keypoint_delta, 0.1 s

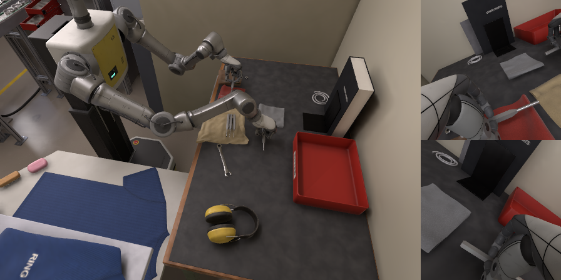R 241 872 719, 0 100 4, 99 0 -16, 0, tips 18 40 122, 19 63 123, 7 48 70, -11 45 62. L 114 827 1053, 1 97 -23, -99 4 11, 0, tips 18 -40 122, 19 -62 124, 7 -48 69, -11 -45 62. Base. Camera 1820, -1 78 62, 100 1 0

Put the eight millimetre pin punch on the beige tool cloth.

R499497501495501501504501500t500505498i501497498m500500500r500499501 L500500500t498495498i501505498m500500500 B500500500
